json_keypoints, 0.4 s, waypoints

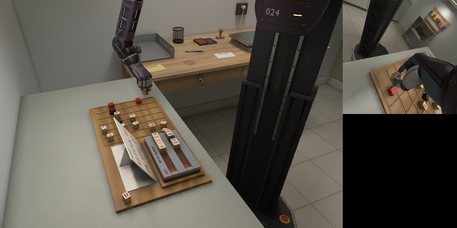R 135 -470 73, 0 -1 -100, 11 99 -1, 7, tips 13 25 104, 14 52 105, 5 37 55, -8 33 50, -18 34 45. Base. Camera 874 130 591, -70 -44 -56, -54 84 0
{"arm": {"points": [135.1, -468.6, 193.2, 133.5, -482.8, 73.3, 136.4, -456.2, 73.1], "thumb": [12.8, 24.8, 103.7], "index": [13.7, 51.9, 104.8], "middle": [5.3, 36.5, 55.3], "ring": [-8.3, 33.4, 50.2], "little": [-17.9, 33.7, 44.9]}, "base": [0.0, 0.0, 0.000]}

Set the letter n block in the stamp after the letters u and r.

{"arm": {"points": [200.6, -400.0, 212.7, 202.0, -410.2, 92.8, 198.8, -390.5, 92.7], "thumb": [14.6, 41.1, 98.2], "index": [15.8, 36.6, 98.9], "middle": [5.3, 37.0, 53.8], "ring": [-8.3, 33.9, 48.4], "little": [-18.0, 34.7, 42.6]}, "base": [-0.1, -0.1, 0.000]}
